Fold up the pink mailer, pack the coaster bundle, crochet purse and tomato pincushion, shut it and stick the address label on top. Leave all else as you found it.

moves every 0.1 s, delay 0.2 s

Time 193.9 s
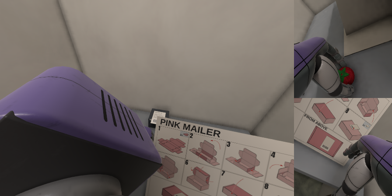C532 R583598228499600499536502593096t515488623i521604625m504607625r487607622e567585141 L500622325504600500400504498040t515484625i521429625m504429626r488428622e414582286 E566531

Lt501487498i500505499m500502499
Lt501480496i500508498m500503498
L500495500t501482497i500509498m500505498
L500489500t501483497i499511498m501507498r500501500
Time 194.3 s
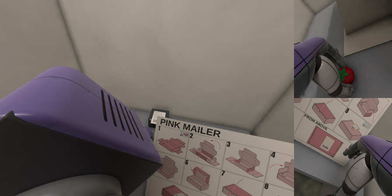C532 R583598228499600499536502593096t515488623i521604625m504607625r487607622e567585141 L500622325504600500400504498038t515482624i521429625m504429625r488434622e414582286 E566531

L500479500m501508498
L500470500
L500475500m500507498
hold
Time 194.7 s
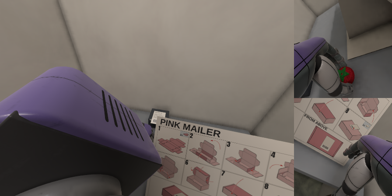C532 R583598228499600499536502593096t515488623i521604625m504607625r487607622e567585141 L500615325504600500400504498037t515481624i521430626m504429625r488435622e413580287 E566531

hold
hold
hold
hold
hold
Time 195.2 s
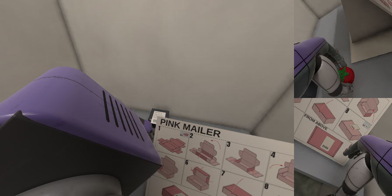C532 R583598228499600499536502593096t515488623i521604625m504607625r487607622e567585141 L500611325504600500400504498037t515481624i521430626m504430625r488435622e413579289 E566531

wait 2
L489486501500501500500
L475474503500502500500
L462477504500503500500
L453485504500504500500
L448489505500504500500
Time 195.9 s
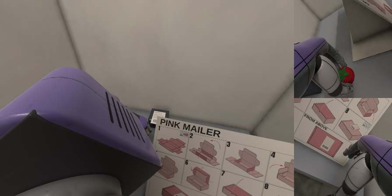C532 R583598228499600499536502593096t515488623i521604625m504607625r487607622e567585141 L493604325504600500400504500037t515481624i521430626m504430625r488435622e411576287 E566531

L448492506500503501500
L447495506
L448498505
L446498506
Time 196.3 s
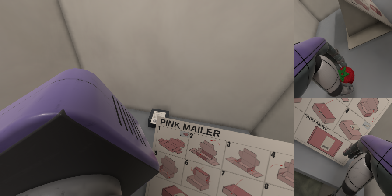C532 R583598228499600499536502593096t515488623i521604625m504607625r487607622e567585141 L471600328504600501400504505037t515481624i521430626m504430625r488435622e406572275 E566531

L448498506t500483497i500511497
L450499505499496501500
L454500503499491501500
L458500501500486501500
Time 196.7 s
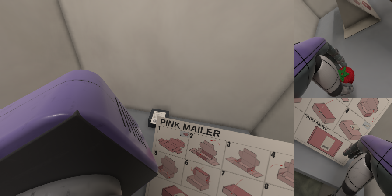C532 R583598228499600499536502593096t515488623i521604625m504607625r487607622e567585141 L448599330504600500400504504037t515481624i521430625m504430625r488435622e404568267 E566531

L461500499500483501500
L461500499500482500500
L462500501500481500500
L470500504500481501500
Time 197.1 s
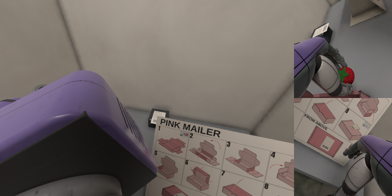C532 R583598228499600499536502593096t515488623i521604625m504607625r487607622e567585141 L430599331504600501402504483037t515482624i521430625m504430625r488435622e404566260 E566531

L479500506500482501500
L483500508500482501500
L484500509500482500500
L484500509500481500500
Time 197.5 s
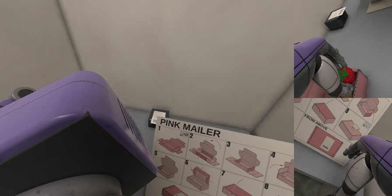C532 R583598228499600499536502593096t515488623i521604625m504607625r487607622e567585141 L418599332503600501410504456037t515482624i521430625m504430625r488435622e404565254 E566531

L487500510500482500500
L493500520500487501500
L500503529501492501500
L504515530501494500500
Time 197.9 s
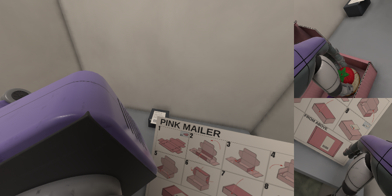C532 R583598228499600499536502593096t515488623i521604625m504607625r487607622e567585141 L411599337503600502426503433037t515482624i521430625m504430625r488435622e405565253 E566531

L505527523500495500500
L503533513
L501531503
L501524499
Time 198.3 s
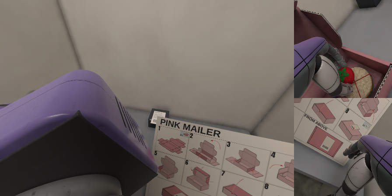C532 R583598228499600499536502593096t515488623i521604625m504607625r487607622e567585141 L413607349503600502431503427037t514482624i521430625m504430625r488435622e405568260 E566531

L500515500
L500508500
L500504500
L500502500t502482496
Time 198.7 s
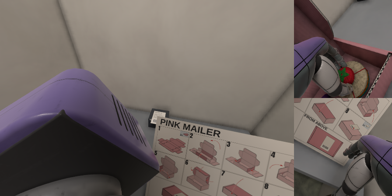C532 R583598228499600499536502593096t515488623i521604625m504607625r487607622e567585141 L413616349503600502432503427036t514482624i521430625m504430625r488435622e407573261 E566531

hold
hold
hold
hold
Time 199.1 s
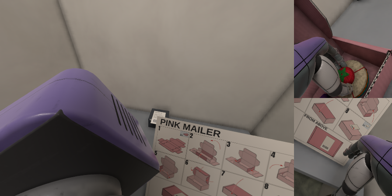C532 R583598228499600499536502593096t515488623i521604625m504607625r487607622e567585141 L413617349502600502431503427036t515481624i521430625m504430625r488435622e407574261 E566531

hold
L500499499
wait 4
Lt501489499i499507499m500504499
Lt500497500i500502500m500501500
Lt500501500i500499500m500499500r500499500
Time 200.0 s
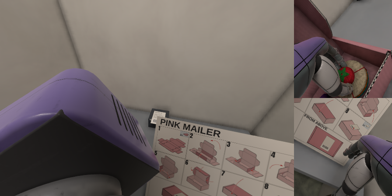C532 R583598228499600499536502593096t515488623i521604625m504607625r487607622e567585141 L413617349502600502431503427036t515481624i521430625m504430625r488435622e407574261 E566531

Lt500501500i500499500m500498500r500498500
Lt500501500i500498500m500498500r500497500
Lt500502500i500497500m500497500r500497500
Lt500506500i500492500m500492500r500491500
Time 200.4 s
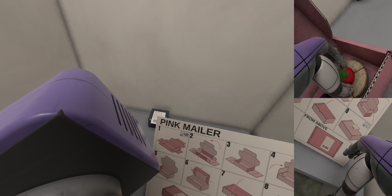C532 R583598228499600499536502593096t515488623i521604625m504607625r487607622e567585141 L413617349502600502431503427040t515483625i521429626m504428626r488435622e407574261 E566531

Li500491500m500491500r500485500
Lt500503500r500488500
Lr500492499
hold
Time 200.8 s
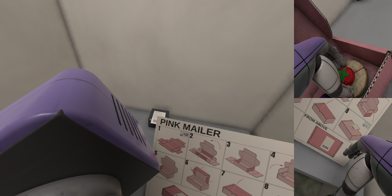C532 R583598228499600499536502593096t515488623i521604625m504607625r487607622e567585141 L413617349502600502431503427052t515488625i521421626m503421626r488425622e407574261 E566531

Lr500499500
hold
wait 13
R499500499500499500500 L500497499
R495501494503495500500 L499479496t500505500i500494500m501494500r500494500e497493497
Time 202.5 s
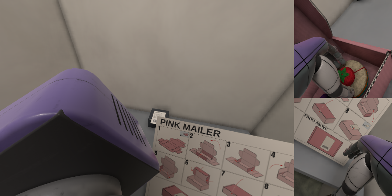C532 R583598228499600499536502593096t515488623i521604625m504607625r487607622e567585141 L413617349502600502431503427055t515489625i521418626m503418626r488418622e407574261 E566531

R492501489506490500500 L498460492e494485494
R490501487506488500500 L499456482500501500500
R489501487506488500500 L502462473500504500500
R490501487506489500500 L516478468500510500500
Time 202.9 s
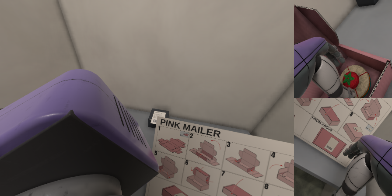C532 R581599225499600504526496597096t515488623i521604625m504607625r487607622e563584135 L412605346502600503431503427064t515492625i521413626m504413626r488413622e406571259 E566531

R490501488507488500500 L531491469500515499500
R490501488507488500500 L543496482499513499500
R490501487506488500500 L550497496499509499500
R490501487506488500500 L553498503500507500500
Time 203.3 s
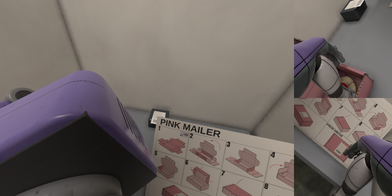C532 R576599220498599514508486599096t515488623i521604625m504607625r487607622e555578124 L421596333502600503421504439066t515493625i521413626m504412626r488412622e406566250 E566531

R490501488506488500500 L552498505500506500500
R490502487507488500500 L554497505500506499500
R490502487507488500500 L554496505500506499500
R490501487506488500500 L554496506500505499500
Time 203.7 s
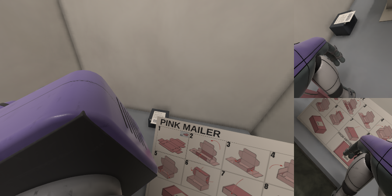C532 R571599215495597523490477597096t515488623i521604625m504607625r487607622e548574117 L444595334502600502415503447066t515493625i521413626m504412626r488412622e405567253 E566531

R491501488505489500500 L550497506500505499500
R492501491505491500500 L541498504500505499500
R494501493504493500500 L530498502
R497501496501496500500 L515498501500501500500
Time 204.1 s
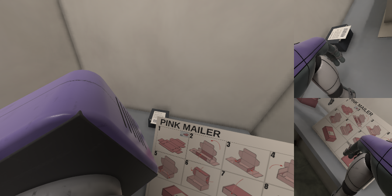C532 R567600209491595531474468591096t515488623i521604625m504607625r487607622e540576115 L467594337503600501411503454066t515493625i521413626m504412626r488412622e404568267 E566531

hold
R500500500 L500500500
hold
hold
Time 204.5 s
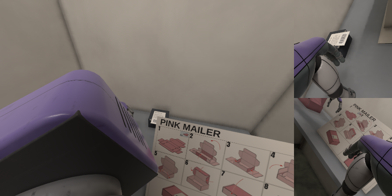C532 R566600208489594532469466589096t515488623i521604625m504607625r487607622e538577115 L472593337503600501410503456066t515493625i521413626m504412626r488412622e404567273 E566531

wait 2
Le504511501
Le511525503
L500500501e517534506
Le520536507
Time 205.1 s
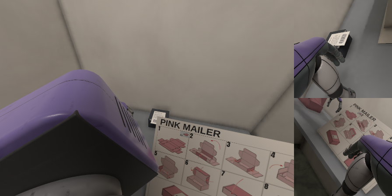C532 R566600208489594532469466589096t515488623i521604625m504607625r487607622e539577115 L472593337503600501410503456066t515493625i521413626m504412626r488412622e405569273 E566531

Le523535508
Le525533510
Le527531511
Le528528512
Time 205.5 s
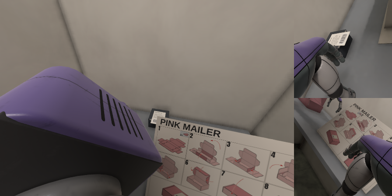C532 R566600208489594532469466589096t515488623i521604625m504607625r487607622e539577115 L472593337503600501410504456066t515493625i521413626m504412626r488412622e414584276 E566531

Le529526513
Le531524514
Le529520514
hold
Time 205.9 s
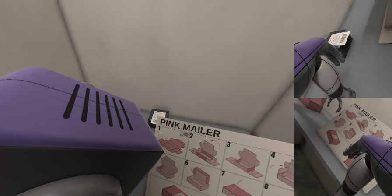C532 R566600208489594532469466589096t515488623i521604625m504607625r487607622e539577115 L472593337503600501410504456066t515493625i521413626m504412626r488412622e426597281 E566531

hold
hold
hold
hold
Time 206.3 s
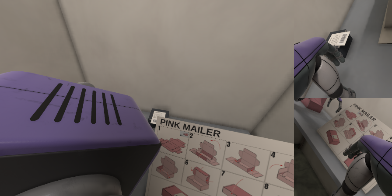C532 R566600208489594532469466589096t515488623i521604625m504607625r487607622e539577115 L472593337503600501410503456066t515493625i521413626m504412626r488412622e434602285 E566531

hold
Re497512506
Re493527515
Re491535522
Re491536527
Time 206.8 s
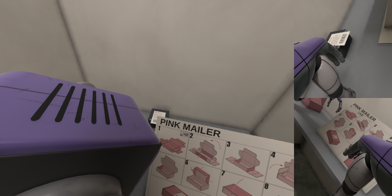C532 R566600208489594532469466589096t515488623i521604625m504607625r487607622e538579116 L472593337503600501410503456066t515493625i521413626m504412626r488412622e433602285 E566531

Re492534530
Re494533533
Re495530534
Re496528538
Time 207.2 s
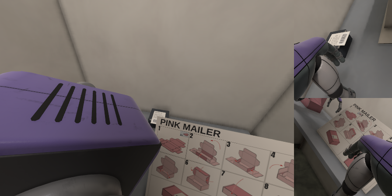C532 R566600208489594533469466589096t515488623i521604625m504607625r487607622e534594127 L472593337503600501410503456066t515493625i521413626m504412626r488412622e434602285 E566531

Re498525540
Re499521540
Re500515533
hold
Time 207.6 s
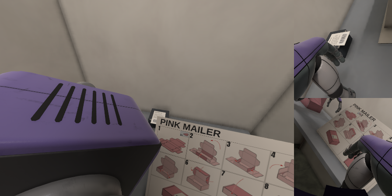C532 R566599208489594533469466589096t515488623i521604625m504607625r487607622e532607143 L472593337503600501410503456066t515493625i521413626m504412626r488412622e433602285 E566531

hold
hold
hold
hold
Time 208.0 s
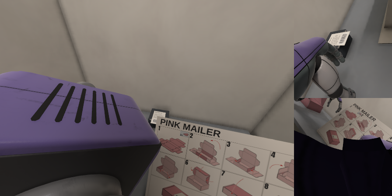C532 R566600208489594532469466589096t515488623i521604625m504607625r487607622e532611152 L472593337503600501410503456066t515493625i521413626m504412626r488412622e434602285 E566531

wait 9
L501500500
B499500501
L502500500500501500500
L503500500 B499500502
L504500500 B499500503
L505500500500501500500 B499501505
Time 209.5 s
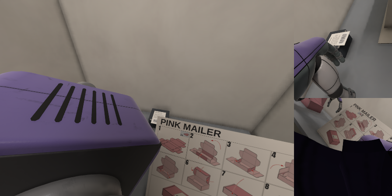C532 R566599208489594532469466589096t515488623i521604625m504607625r487607622e532611151 L473593337503600501410503456066t515493625i521413626m504412626r488412622e434602285 E566531

L506500500 B499501506
L506500500500501500500 B499501506
L508500500500502500500 B498501506
L509500500 B498501508
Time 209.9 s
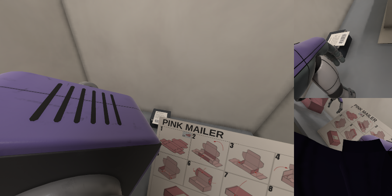C532 R566599208489594532469466589096t515488623i521604625m504607625r487607622e532611151 L475593337503600501410503457066t515493625i521413626m504412626r488412622e434602286 E566531

L509500500500501499500e506503504 B497501509
L511500500500502499500 B497502510
L512500499500502500500 B497502510
L513500499500502500500 B497501511
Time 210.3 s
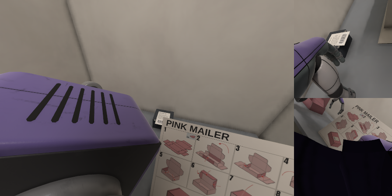C532 R566599208489594532469466589096t515488623i521604625m504607625r487607622e532611151 L479593337503600501409503459066t515493625i521413626m504412626r488412622e435602288 E566531

L514500499500503500500 B497501512
L515500499501503500500 B497502513
L516500500501503500500 B496502513
L516500500500503500500 B496502514
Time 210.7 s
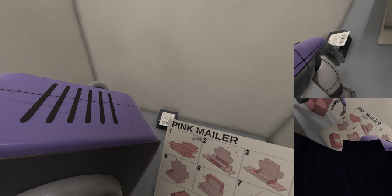C532 R566599208489594532469466589096t515488623i521604625m504607625r487607622e532611151 L485593337503600501407503463066t515493625i521413626m504412626r488412622e437602290 E566531

L517500498500503500500 B496502515
L518500498500503500500 B496503516
L519500498500503499500 B495503517
L519500498500503499500 B495503517
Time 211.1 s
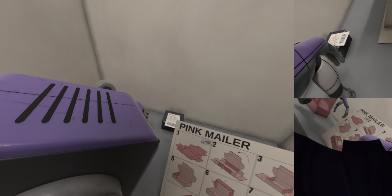C532 R566599208489594532469466589096t515488623i521604625m504607625r487607622e532611151 L492593336503600501406503467066t515493625i521413626m504412626r488412622e438602294 E566531

L520499497500503500500e510501510 B495502518
L521500496500504500500e510500511 B495502518
L522500496500504500500e508499511 B495503519
L522500496500504499500 B495503520
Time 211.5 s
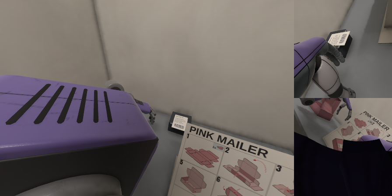C532 R566600208489594532469466589096t515488623i521604625m504607625r487607622e532611151 L501593335503600501404503472066t515493625i521413626m504412626r488412622e442602298 E566531

L523500496500504499500 B494503521
L523500495500504500500 B494503521
L523499494500504500500 B494503521
L525500494500504499500 B494503521
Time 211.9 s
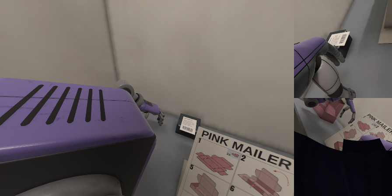C532 R566600208489594532469466589096t515488623i521604625m504607625r487607622e532611151 L510593333503600501403503478066t515493625i521413626m504412626r488412622e445601303 E566531

L525500494500504499500 B494503522
L525500492500505500500 B494503523
L526500492500505500500 B494504524
L525500492500505499500 B493504524
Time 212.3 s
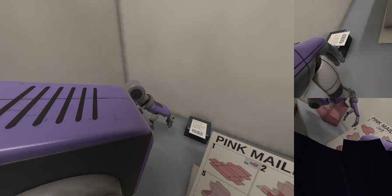C532 R566600208489594532469466589096t515488623i521604625m504607625r487607622e532611151 L521593331503600500401503484066t515493625i521413626m504412626r488412622e449599309 E566531

L525500492500505499500 B493503523
L526499490500505499500 B493503523
L526499489500504500500 B494503524
L526500490500504500500 B494504525
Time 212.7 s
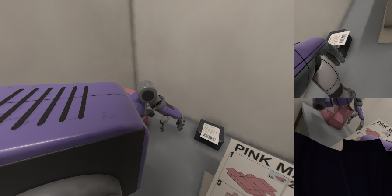C532 R566600208489594532469466589096t515488623i521604625m504607625r487607622e532611151 L532593327503600500400503492066t515493625i521413626m504412626r488412622e456597315 E566531

L525500490500505499500 B493504525
L526500488500505499500 B493504525
L525500487500505499500 B493503525
L526500487499505500500 B493503525
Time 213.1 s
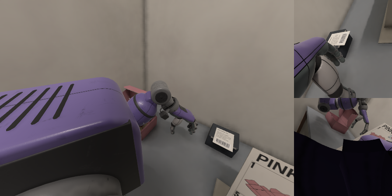C532 R566600208489594532469466589096t515488623i521604625m504607625r487607622e531611151 L544593322503600500400503499066t515493625i521413626m504412626r488412622e463595320 E566531

L526500487499505500500 B493504525
L525500486500505499500 B493504525
L524500486500505499500 B493504525
L524500485500505500500 B493503525
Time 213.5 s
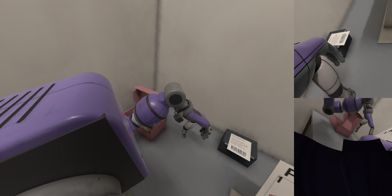C532 R566600208489594532469466589096t515488623i521604625m504607625r487607622e532611152 L555593317503600500400503506066t515493625i521413626m504412626r488412622e474594324 E566531

L524500485500505500500 B493503524
L524500484500505499500 B493504525
L523500485500505499500 B493504525
L522500485500505499500 B494503524
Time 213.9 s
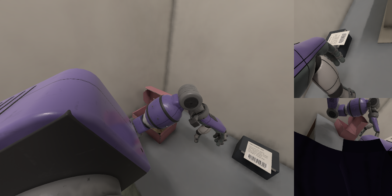C532 R566600208489594532469466589096t515488623i521604625m504607625r487607622e532611151 L566593310503600499401503514066t515493625i521413626m504412626r488412622e485593324 E566531

L522499483500505500500 B494503524
L522500483500504500500 B493503524
L521500483500504499500 B493504524
L520499483500505499500 B494504523
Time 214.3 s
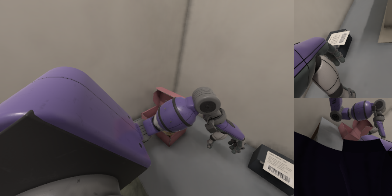C532 R566600208489594532469466589096t515488623i521604625m504607625r487607622e532611151 L576593303503600499402503521066t515493625i521413626m504412626r488412622e496593321 E566531

L520500483500505500500 B494503522
L519501483500504500500 B494503522
L519500482500504500500 B494503522
L517499484500504500500 B494503522
